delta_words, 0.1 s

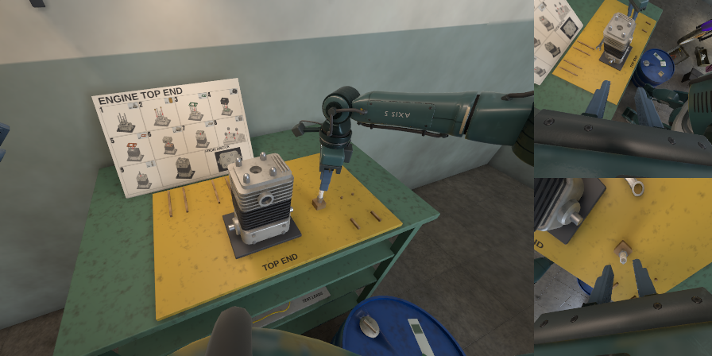R 151 402 447, 0 100 1, 20 -1 98, 31. L -240 105 165, 53 74 40, 60 1 -80, 40. Base. Head -7 41. Camera 512, 0 66 75, 100 0 0

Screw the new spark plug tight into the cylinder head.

R left 1 down 17 away 1 tipnear 1 close 3 L right 0 B500500500
